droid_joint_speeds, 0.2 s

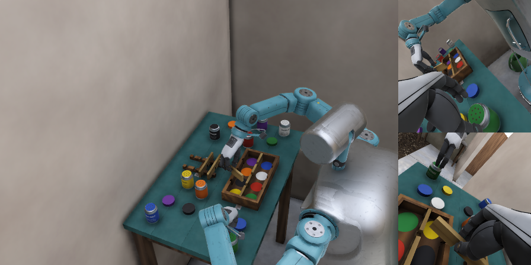R joints 111 27 -85 96 101 -60 -6, 528 0 953, 0 0 -100, 26 96 0, 4, tips 15 37 124, 21 56 125, 3 56 125. L joints 109 88 -79 132 120 -70 -32, 372 266 947, 0 0 -100, -26 97 0, 56, tips 15 -11 124, 21 -83 126, 4 -83 125. Torso joints 176. Base. Camera -55 914 2004, 49 -61 -62, -82 -57 -8

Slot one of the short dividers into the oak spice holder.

[-0.12, 0.04, 0.15, 0.23, 0.22, -0.12, -0.51, 1.00, 0.000, 0.000, 0.000, 0.000, 0.000, 0.000, 0.000, 0.000, 0.000, 0.00, 0.00, 0.00, 0.00, 0.00, 0.00, 0.00, 0.41, 0.000, 0.000, 0.000, 0.000, 0.000, 0.000, 0.000, 0.000, 0.000, 0.000, 0.000, 0.000, 0.00]
